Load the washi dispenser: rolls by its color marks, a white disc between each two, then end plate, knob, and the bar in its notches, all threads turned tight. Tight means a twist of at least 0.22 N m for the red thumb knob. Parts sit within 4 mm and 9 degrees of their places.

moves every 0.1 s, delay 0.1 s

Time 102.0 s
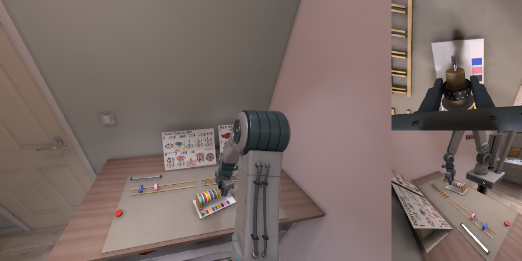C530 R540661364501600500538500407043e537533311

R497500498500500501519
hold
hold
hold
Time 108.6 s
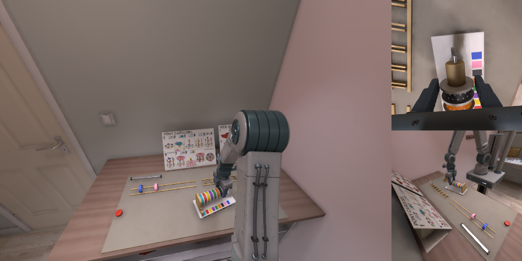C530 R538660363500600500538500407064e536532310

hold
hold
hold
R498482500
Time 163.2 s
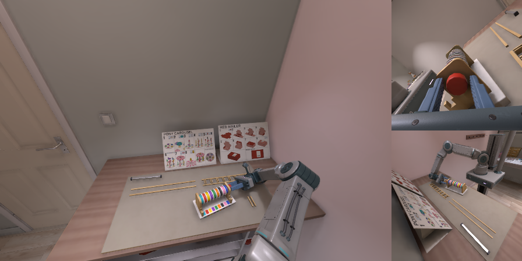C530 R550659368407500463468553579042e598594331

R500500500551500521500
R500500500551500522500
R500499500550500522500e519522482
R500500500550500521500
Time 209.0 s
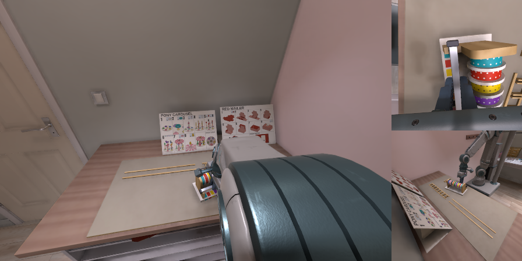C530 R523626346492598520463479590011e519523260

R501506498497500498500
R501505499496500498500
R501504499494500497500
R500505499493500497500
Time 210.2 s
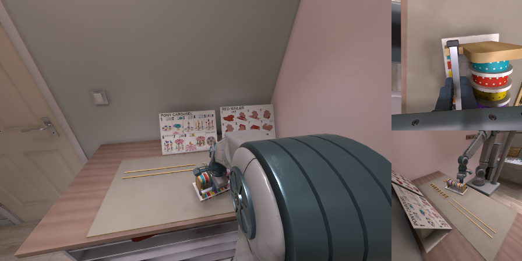C530 R522629345494599514463485592011e522522265

R501498501504500501500
R502489499
R501478495
R500470493499500499500
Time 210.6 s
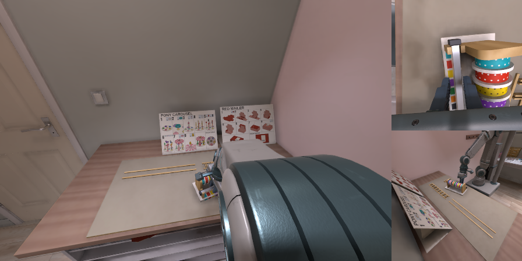C530 R523628345491597523463476590021e519523259

R499466491497500499500
R496458490494501498500e480507481
R494452488492500497529
R494454489493500497500
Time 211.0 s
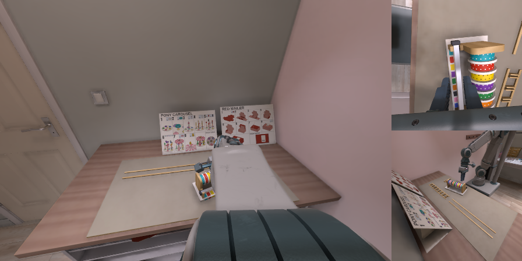C530 R522613341493598519463480591021e511525250

R496462491494500497500
R497478494
R499492498
hold
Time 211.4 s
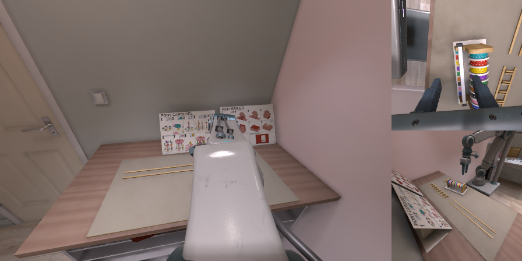C530 R520598338497599511462489592050e507527246

hold
hold
hold
hold
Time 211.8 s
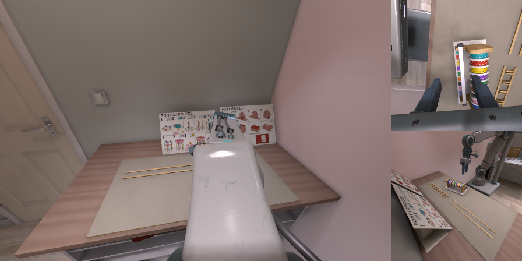C530 R520597337497599511462489592050e507527246

hold
hold
hold
hold
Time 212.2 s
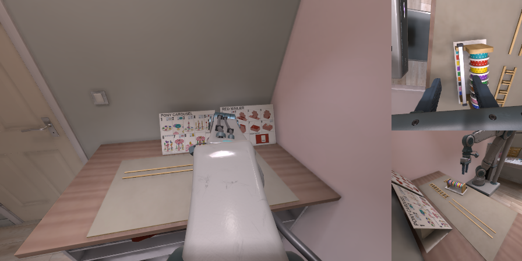C530 R520597337497599511462489592050e507527246

hold
hold
hold
hold
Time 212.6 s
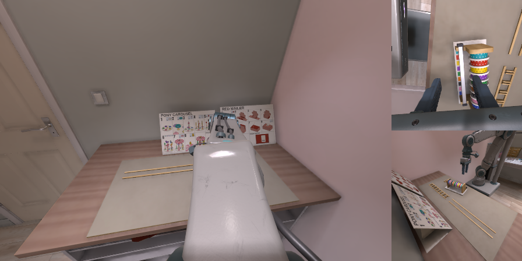C530 R520597337497599511462489592050e507527246

done
